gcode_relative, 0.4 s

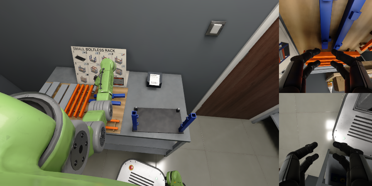R 158 -220 517, -1 -21 -98, -31 93 -19, 40, tips 18 -28 147, 18 28 147, -18 28 147, -18 -28 147. L 484 507 908, -30 45 -84, -92 -37 13, 28, tips 18 22 147, 18 -21 147, -18 -22 147, -18 22 147. Base. Head 20 55. Camera 100 26 1625, 54 20 -82, 34 -94 0

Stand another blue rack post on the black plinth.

T1 G91 G1 X0.0 Y0.0 Z0.0 A0.0 B0.0 C0.0 S39.8
T2 G91 G1 X-0.4 Y0.6 Z-3.1 A0.1 B0.0 C0.2 S28.1
